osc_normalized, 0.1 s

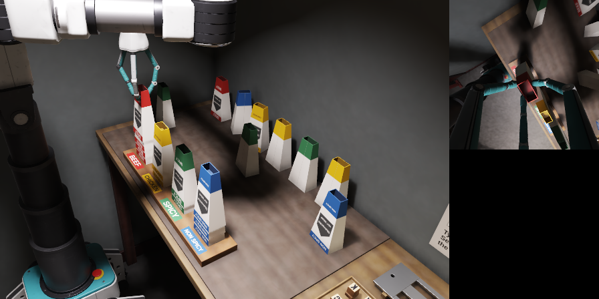R 337 -24 1070, 1 1 -100, 51 -86 -1, 33, tips 0 -21 199, 22 13 200, -19 9 199. Base. Camera -37 -1039 1616, 46 67 -58, 84 -55 3

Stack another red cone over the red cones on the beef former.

[0.002, 0.000, -0.004, 0.000, 0.000, 0.000, 0.79, 0.000, 0.000, 0.000, 0.000, 0.000, 0.000, 0.000, 0.000, 0.000, 0.000, 0.000, 0.000]
